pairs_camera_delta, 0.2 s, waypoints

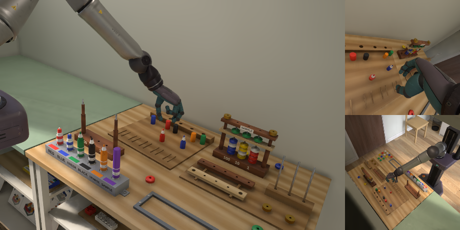R -19 11 1079, -11 90 41, 99 7 13, 33, tips 15 23 124, 24 71 126, 6 71 125, -10 40 66, -21 39 59. Base. Camera 616, 11 -90 -42

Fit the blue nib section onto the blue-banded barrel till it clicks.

position x=+45 y=+31 z=+40 rotation rx=+0.3 ry=+0.1 rz=-0.1 thumb thumb_x=+0 thumb_y=+0 thumb_z=+0 middle middle_x=+0 middle_y=+0 middle_z=+0 ring ring_x=+0 ring_y=+0 ring_z=+0 little little_x=+0 little_y=+0 little_z=+0 | base forward=+0 left=+0 turn_left=+0.0
